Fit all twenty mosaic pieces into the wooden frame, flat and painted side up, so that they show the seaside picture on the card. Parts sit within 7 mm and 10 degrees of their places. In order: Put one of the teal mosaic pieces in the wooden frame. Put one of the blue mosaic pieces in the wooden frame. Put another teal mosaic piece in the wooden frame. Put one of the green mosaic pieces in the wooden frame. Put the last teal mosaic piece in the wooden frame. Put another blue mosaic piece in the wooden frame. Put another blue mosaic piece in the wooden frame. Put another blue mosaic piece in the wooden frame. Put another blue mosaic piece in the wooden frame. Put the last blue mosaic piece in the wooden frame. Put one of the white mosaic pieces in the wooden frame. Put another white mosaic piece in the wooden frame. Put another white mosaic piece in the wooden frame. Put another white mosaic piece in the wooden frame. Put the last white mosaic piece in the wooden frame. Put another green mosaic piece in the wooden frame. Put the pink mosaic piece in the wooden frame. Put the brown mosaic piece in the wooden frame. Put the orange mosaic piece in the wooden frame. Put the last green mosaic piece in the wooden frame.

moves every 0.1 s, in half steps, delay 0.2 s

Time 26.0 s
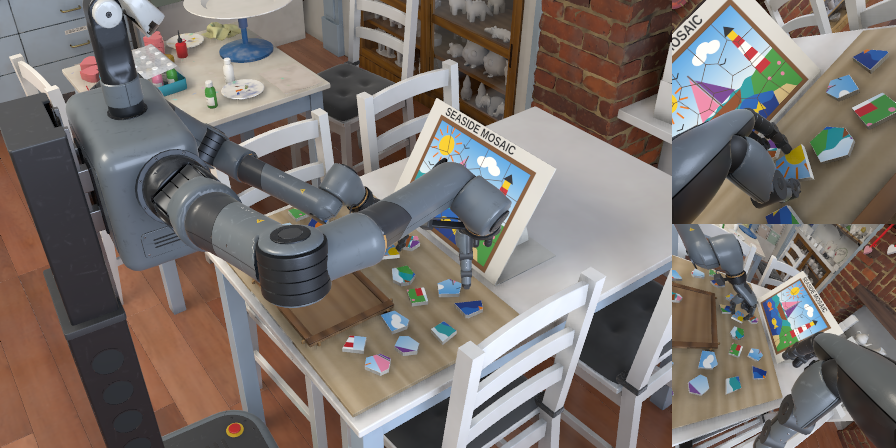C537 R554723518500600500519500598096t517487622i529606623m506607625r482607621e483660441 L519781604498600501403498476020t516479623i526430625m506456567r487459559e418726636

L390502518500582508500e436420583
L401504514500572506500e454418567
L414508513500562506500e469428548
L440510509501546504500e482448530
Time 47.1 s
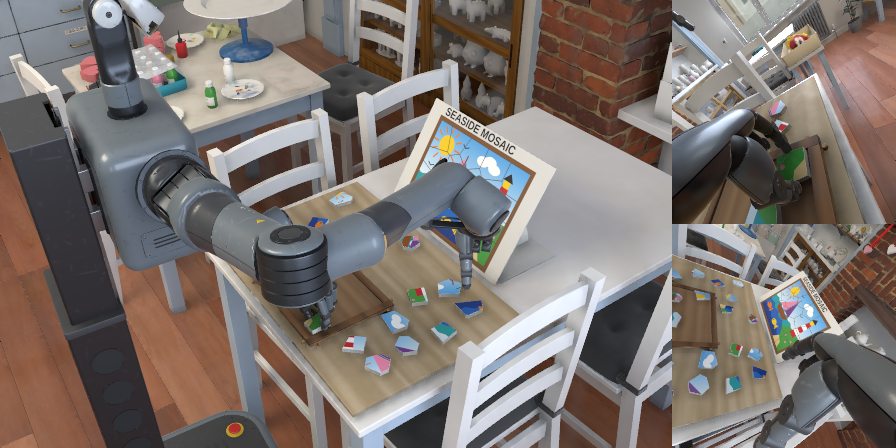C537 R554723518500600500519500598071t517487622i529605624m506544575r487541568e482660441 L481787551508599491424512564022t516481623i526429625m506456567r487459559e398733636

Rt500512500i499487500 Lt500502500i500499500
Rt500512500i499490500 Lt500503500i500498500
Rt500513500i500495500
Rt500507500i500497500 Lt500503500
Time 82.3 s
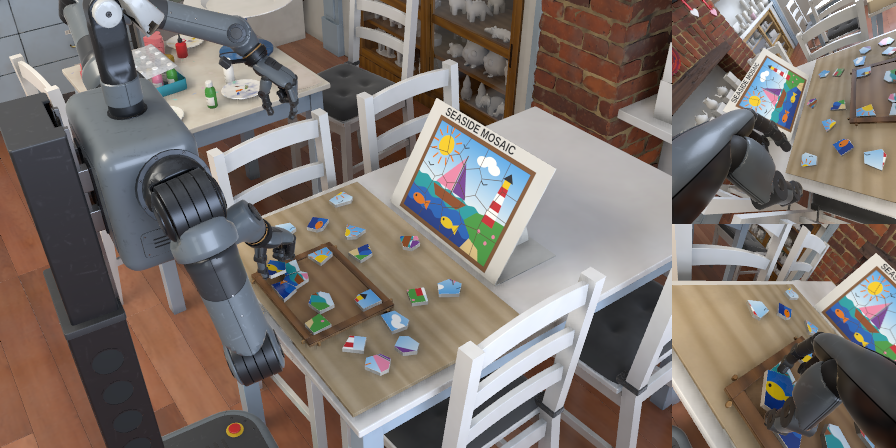C537 R459781586497600497565504576031t516513623i526577625m506544566r487541559e457741482 L461723672500600500404500529026t517483624i526425625m506457575r487460566e359644658

R540508440498528501500
R526510463498518500500
R513508483e502494490
R503504495498502500500
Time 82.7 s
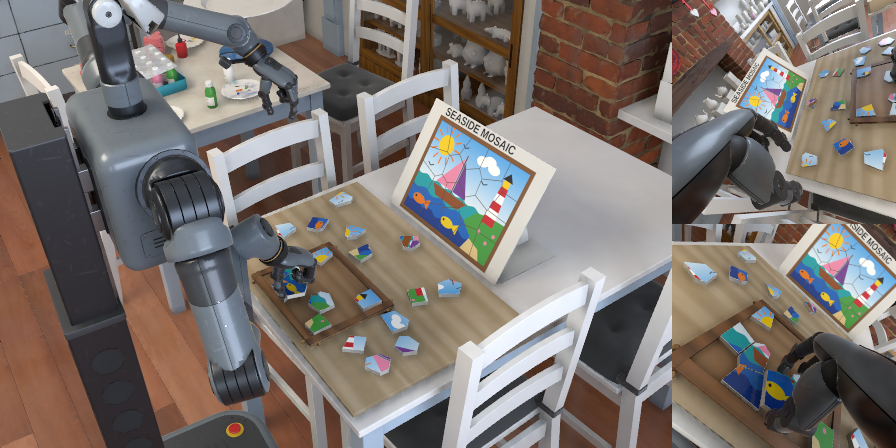C537 R469782570495600496582506557031t516513623i526577625m506544566r487541559e452737468 L461723672500600500404500529026t517483624i526425625m506457575r487460566e359644658

hold
hold
R498502501498502500500
R497506503496504501500t502507500i499494500r500501500
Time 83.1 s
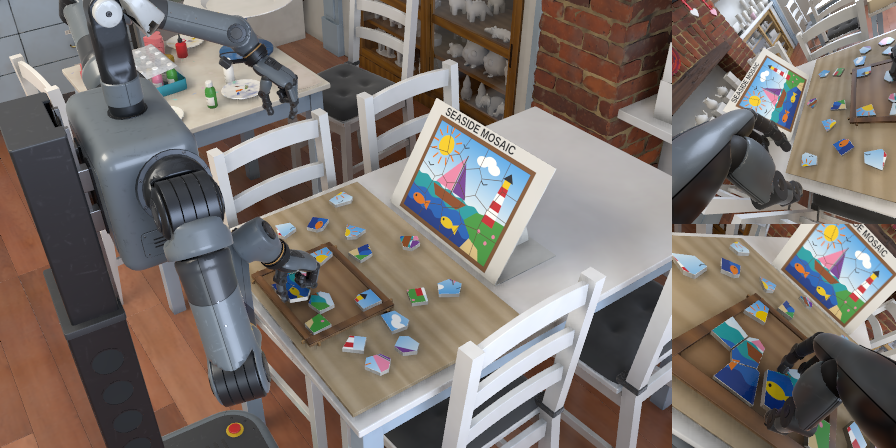C537 R470783569495600496583506556031t516513623i526577625m506544566r487541559e452737467 L461723672500600500404500529026t517483624i526425625m506457575r487460566e359644658

R500512502
R500514500
R500514500
R500512500
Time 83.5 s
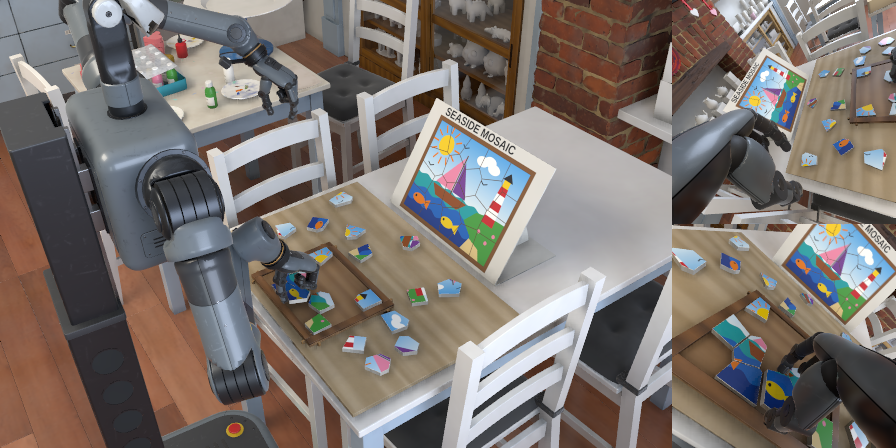C537 R470784569495600494584508554031t517513624i526578625m506544566r487542559e452738468 L461723672500600500404500529026t517483624i526425625m506457575r487460566e359644658

hold
hold
R500500500
hold
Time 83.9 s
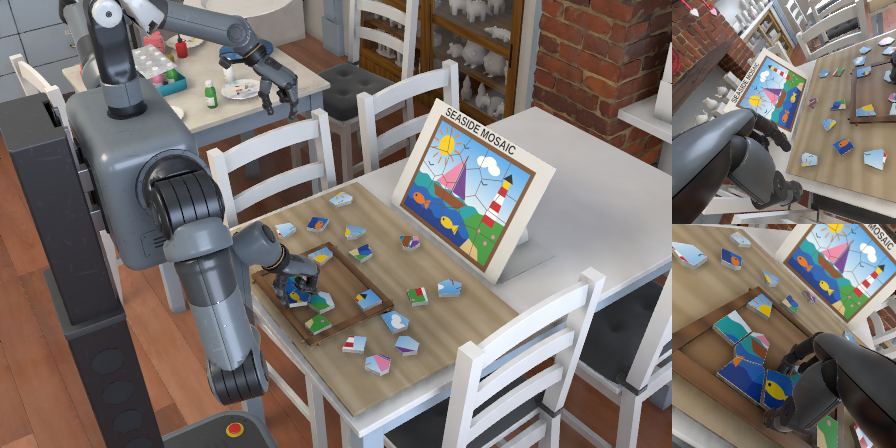C537 R470786569495600494584508554031t517513624i526578625m506544566r487542559e451738468 L461723672500600500404500529026t517483624i526425625m506457575r487460566e359644658

Rt501504499i500495499
Rt500501500i500498500
Rt500499500i500501500
Rt500499500i500502500
Rt500499500i500502500
Rt500498500i500502500
Rt500499500i500502500m500500503r500499503
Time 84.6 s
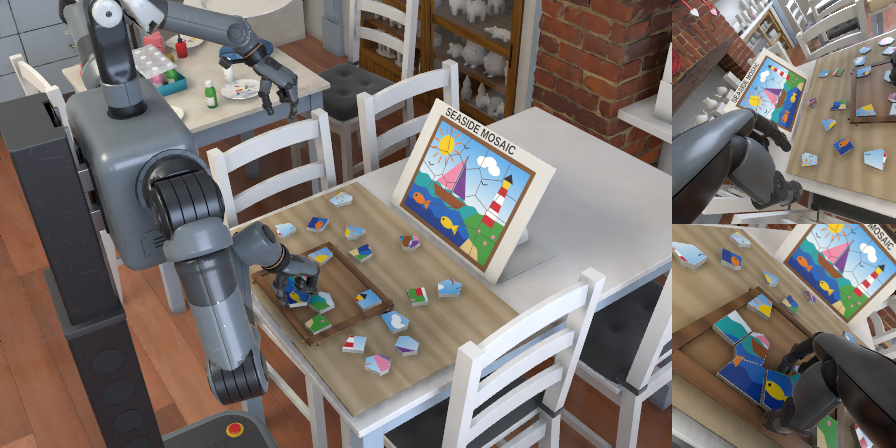C537 R470787569495600494584508554034t517512624i526579625m506544566r487542559e451738468 L461723672500600500404500529026t517483624i526425625m506457575r487460566e359644658

Rm500500506r500499505
Rt500501500m500500506r500499505
Rm500500505r500499504
R500498500m500500503r500499503
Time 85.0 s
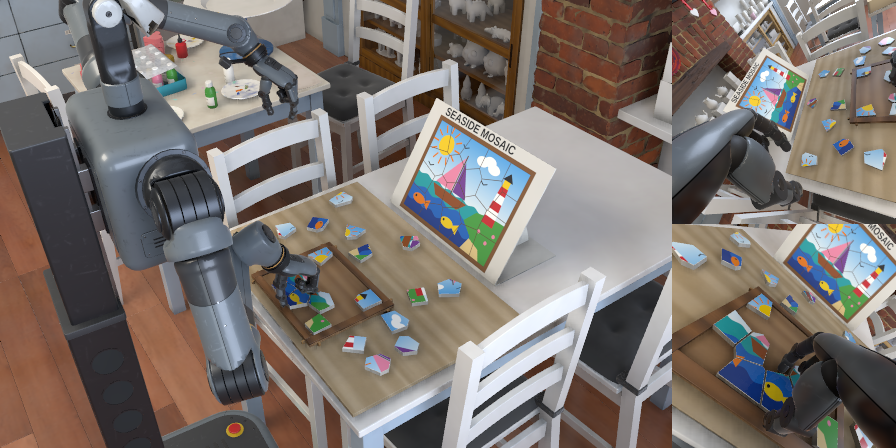C537 R470786569495600494584508554035t517511624i527581625m506544570r487541563e451738468 L461723672500600500404500529026t517483624i526425625m506457575r487460566e359644658

R500488500m500500502
R502480499r500500501
R515474500500504500500m500500501
R531472502500510498500
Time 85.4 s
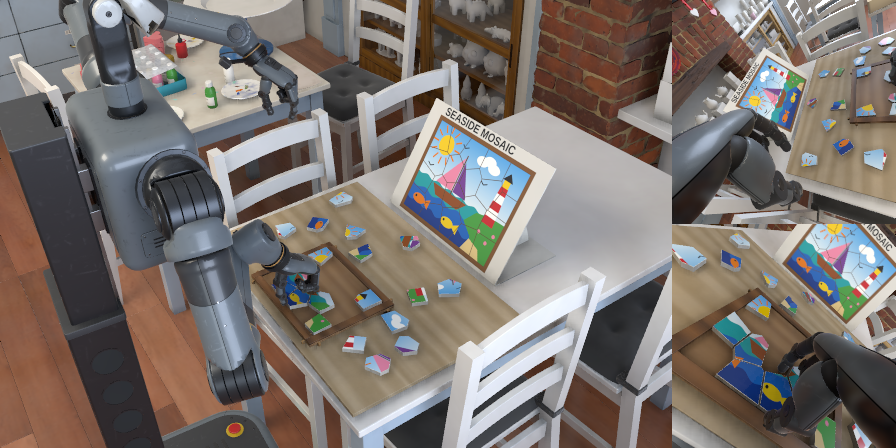C537 R470785569495600494584508554035t517511624i527581625m506544574r487540566e451738468 L461723672500600500404500529026t517483624i526425625m506457575r487460566e359644658

R559474503500518498500
R588478504502526499500e523504524
R610488505503534497500e529506532
R624496507501538496500e530506543
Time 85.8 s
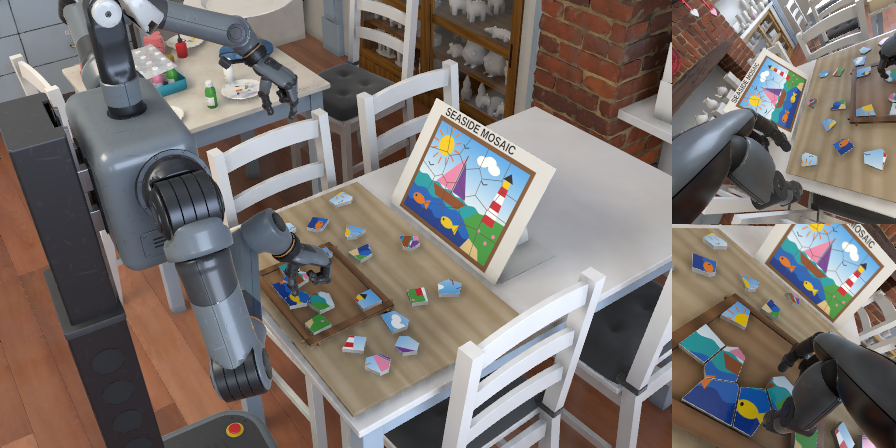C537 R480779570495600495589506545035t517511624i527581625m506544575r487540566e452738470 L461723672500600500404500529026t517483624i526425625m506457575r487460566e359644658

R629500506501538496500e531506547
R630500506501538494500e536502553
R630500506501540494500e540500555
R630500506501540494500e544494561
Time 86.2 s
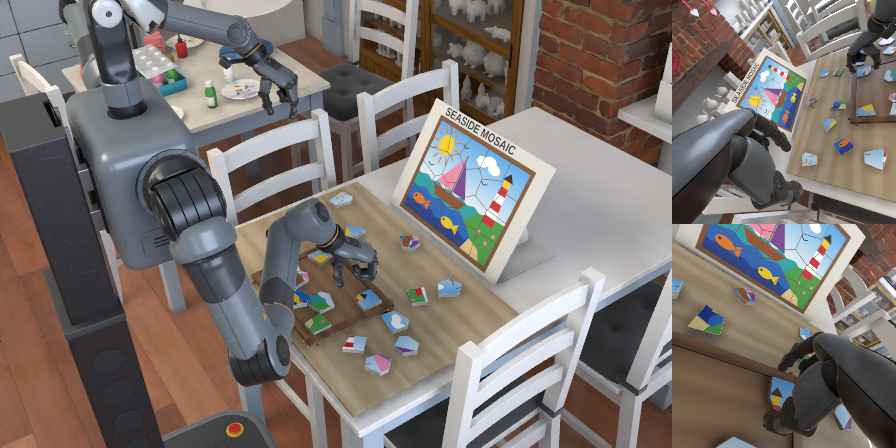C537 R507778571496600498598504519035t517511624i527581625m506544575r487540566e459739479 L461723672500600500404500529026t517483624i526425625m506457575r487460566e359644658

R630502506501538494500e548488564
R629502506501538494500e551482567
R616506505501536494500e547478566
R598512504500530494500e542476560
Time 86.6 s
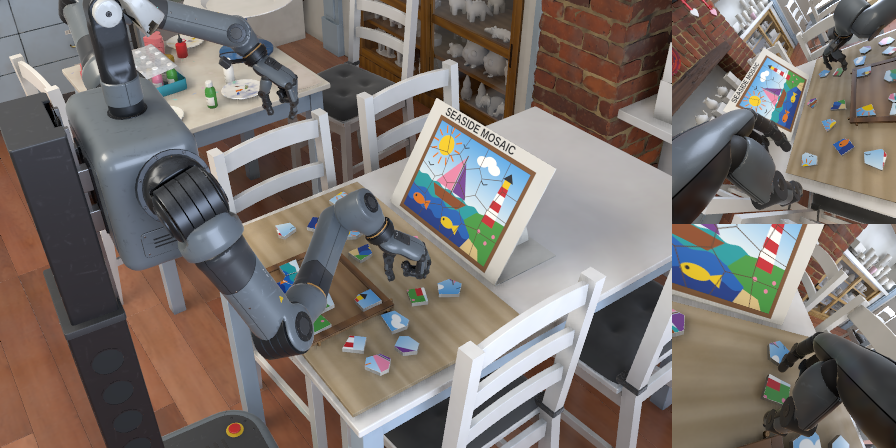C537 R535778573499600500599501489035t517511624i527581625m506544575r487540566e469738492 L461723672500600500404500529026t517483624i526425625m506457575r487460566e359644658

R569512503499520496500
R543510503501512496500
R520506501
R504502499500502498500
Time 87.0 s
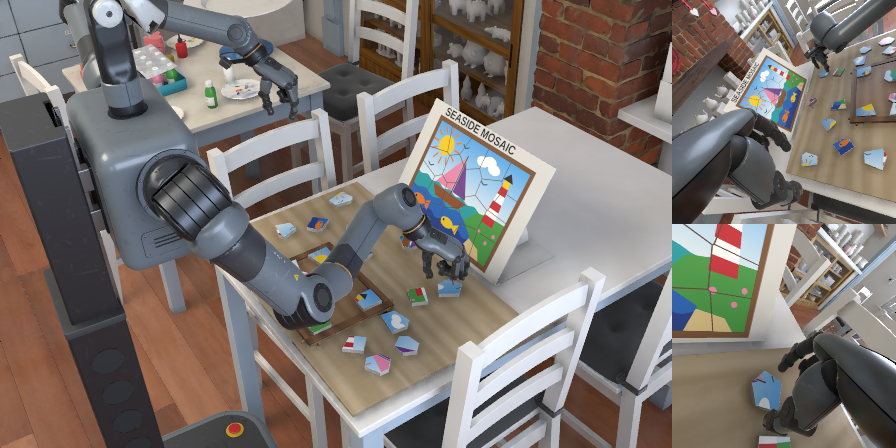C537 R554780574501600499595499470035t517511624i527581625m506544575r487540566e478733505 L461723672500600500404500529026t517483624i526425625m506457575r487460566e359644658

hold
hold
R500508498t500498500i500502500
R500516498
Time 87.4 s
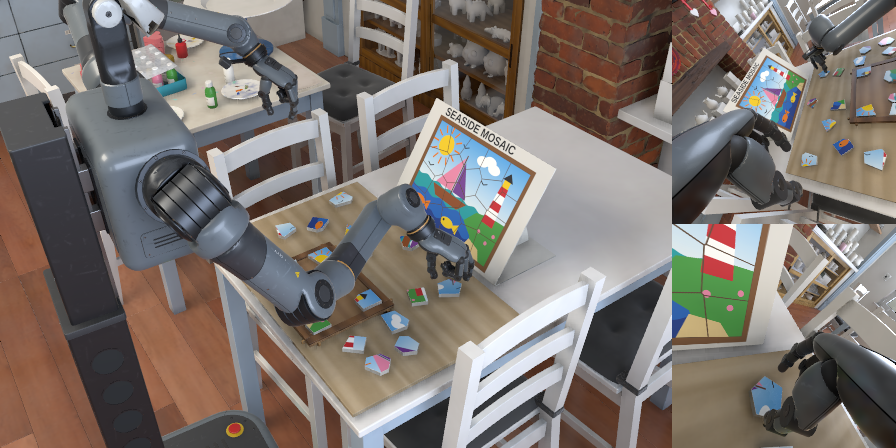C537 R555781574502600500595498468035t517511624i527581625m506544575r487540566e479733507 L461723672500600500404500529026t517483624i526425625m506457575r487460566e359644658

R499522498
R498526500
R498526500
R500522500
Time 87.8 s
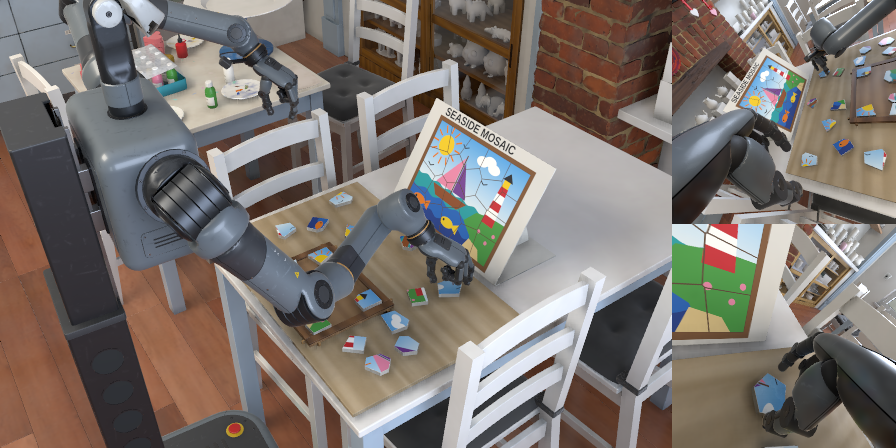C537 R556784573502600500595498468037t517510624i527583625m506544575r487540566e478733507 L461723672500600500404500529026t517483624i526425625m506457575r487460566e359644658

hold
hold
hold
R500500500498500500500t500503500i500498500
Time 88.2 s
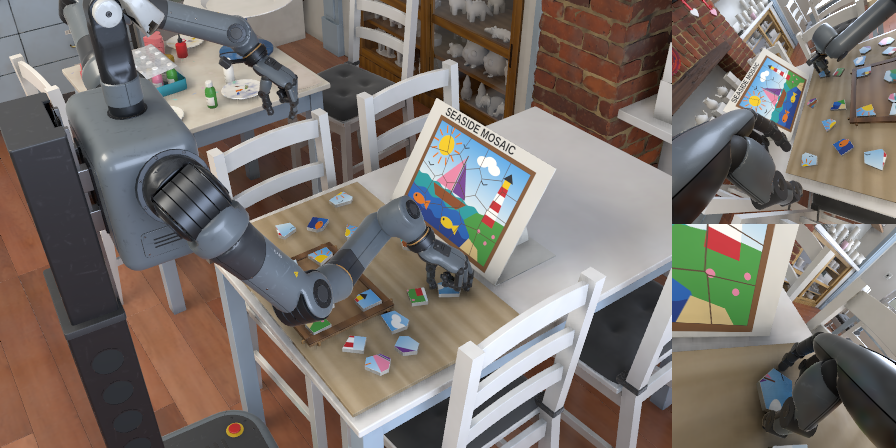C537 R555788573502600500595498468037t517509624i527583625m506544575r487540566e478733507 L461723672500600500404500529026t517483624i526425625m506457575r487460566e359644658

Rt500505500i500496500
Ri500496500
Rt500504500i500495500
Rt500503500i500495500
Rt500503500i500498500
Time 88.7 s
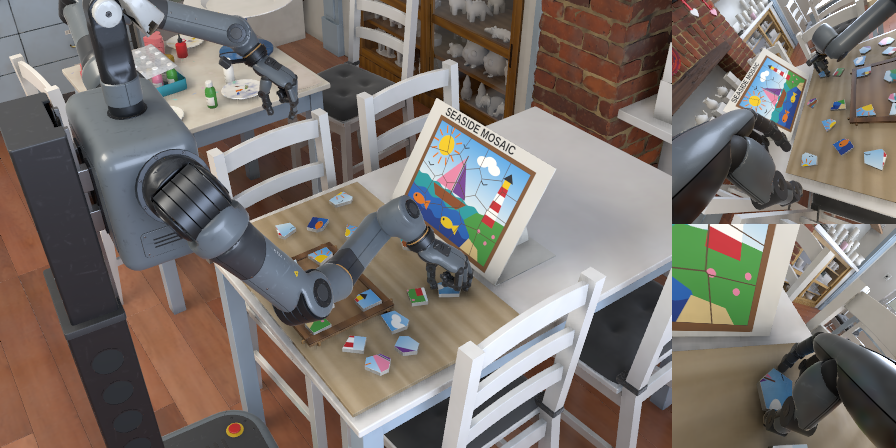C537 R555788573502600499595498468033t517512624i527580625m506544575r487540566e478733508 L461723672500600500404500529026t517483624i526425625m506457575r487460566e359644658

Rt500502500i500497499
Rt500505500i499495499m500500497r500500497
hold
R500494500t500507499i499494499m500500497r500500497
R498486500500498500500m500500497r500500497
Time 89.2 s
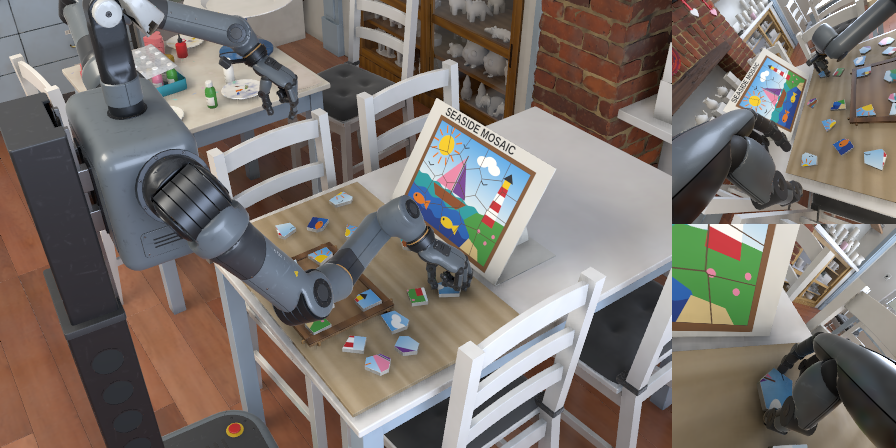C537 R555788573502600499595498468031t517513624i526577625m506544573r487540565e478733508 L461723672500600500404500529026t517483624i526425625m506457575r487460566e359644658

R491476502500490500500m500500497r500500497
R483470504500480500500t501506500m500500497r500500497
R465468510500464500500
R447472513500446500500t502506500m500500497r500501498e491506436
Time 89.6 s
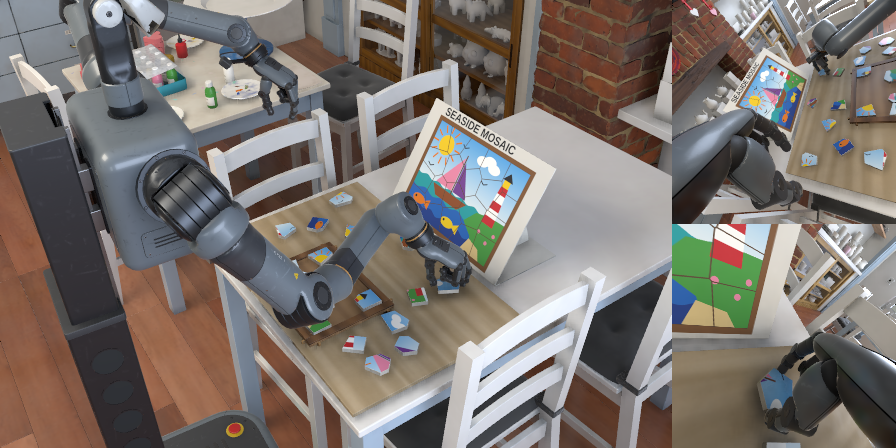C537 R555785573502600499596498471030t516514623i526577625m506544570r487540562e478733506 L461723672500600500404500529026t517483624i526425625m506457575r487460566e359644658

R433484518500432500500e492502426
R427494521502422500500e493498424
R422498522501420502500e498492427
R420500521500418502500e506482436
